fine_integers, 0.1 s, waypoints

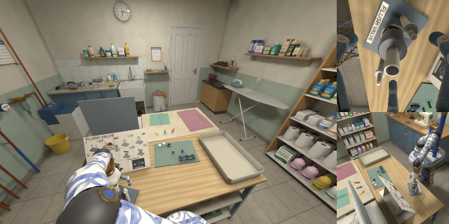R 404 322 961, 0 0 -100, 90 -44 0, 122, tips 0 -68 147, 61 35 147, -60 35 147. Base. Camera 27 129 1624, 83 -22 -51, -25 -97 0
40425,32250,96079,-26657,-16608,51,12194,0,-6810,14667,6059,3473,14696,-5962,3465,14671,0,0,0

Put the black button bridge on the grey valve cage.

41287,29440,100587,-26579,-16745,18,10079,0,-6248,14688,4808,2837,14687,-4704,2714,14662,-2,7,0
